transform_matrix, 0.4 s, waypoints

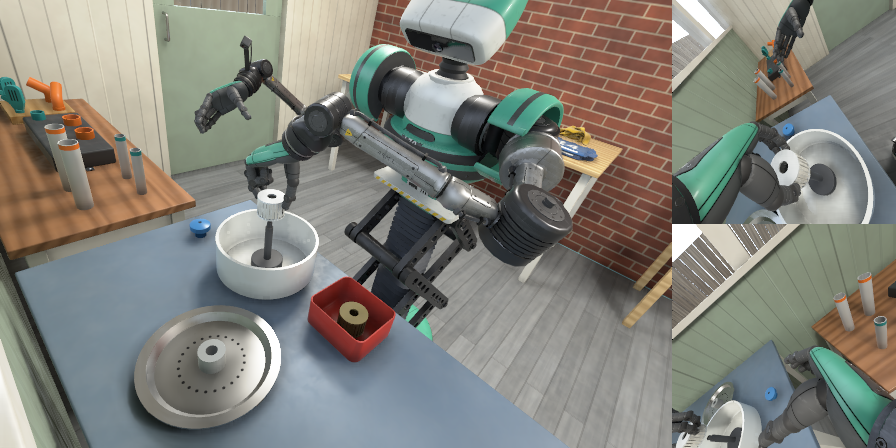R 450 -337 216, 34 86 -38, 87 -45 -23, 96, tips 15 -12 123, 21 106 124, 4 106 125, -13 107 122, -28 104 102. L 499 -13 181, 1 0 -100, -31 95 0, 47, tips 15 -15 124, 24 -76 125, 6 -78 125, -10 -43 56, -22 -42 51. Camera 821 488 533, -59 -59 -55, -77 62 16
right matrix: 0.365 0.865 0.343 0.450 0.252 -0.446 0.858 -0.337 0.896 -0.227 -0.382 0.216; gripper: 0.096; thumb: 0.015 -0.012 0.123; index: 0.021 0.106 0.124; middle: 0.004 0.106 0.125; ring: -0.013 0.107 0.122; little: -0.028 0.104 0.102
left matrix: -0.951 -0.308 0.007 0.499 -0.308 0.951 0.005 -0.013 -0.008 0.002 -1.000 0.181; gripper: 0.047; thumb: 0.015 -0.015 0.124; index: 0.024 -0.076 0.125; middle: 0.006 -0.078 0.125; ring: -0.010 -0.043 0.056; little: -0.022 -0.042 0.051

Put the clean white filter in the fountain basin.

right matrix: 0.365 0.866 0.343 0.450 0.253 -0.446 0.858 -0.337 0.896 -0.227 -0.382 0.216
left matrix: -0.957 -0.291 0.005 0.497 -0.291 0.957 0.004 -0.019 -0.005 0.002 -1.000 0.171; gripper: 0.032; thumb: 0.016 -0.028 0.122; index: 0.023 -0.070 0.124; middle: 0.006 -0.070 0.124; little: -0.021 -0.041 0.052
